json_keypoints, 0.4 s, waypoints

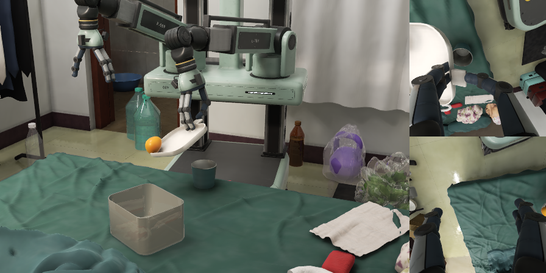R 454 -352 288, 0 0 -100, 26 97 0, 126, tips 0 -75 146, 12 74 147, -12 74 147. L 524 33 192, 4 31 -95, -84 52 14, 24, tips 0 -13 131, 12 -54 150, -12 -55 149. Camera 1955 406 647, -92 -23 -33, -25 97 0
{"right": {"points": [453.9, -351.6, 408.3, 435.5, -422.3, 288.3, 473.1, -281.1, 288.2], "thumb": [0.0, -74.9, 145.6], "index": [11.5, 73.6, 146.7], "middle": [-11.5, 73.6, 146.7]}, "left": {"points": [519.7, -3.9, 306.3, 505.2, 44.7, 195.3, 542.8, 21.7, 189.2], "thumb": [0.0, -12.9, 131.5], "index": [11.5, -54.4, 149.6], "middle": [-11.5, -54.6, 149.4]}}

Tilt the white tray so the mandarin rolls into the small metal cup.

{"right": {"points": [454.0, -351.6, 408.2, 435.5, -422.3, 288.3, 473.2, -281.2, 288.2]}, "left": {"points": [524.6, 81.7, 328.1, 516.2, 140.0, 222.5, 538.2, 122.1, 215.0], "thumb": [0.0, -25.7, 119.6], "index": [11.5, -32.3, 149.4], "middle": [-11.5, -32.4, 149.4]}}
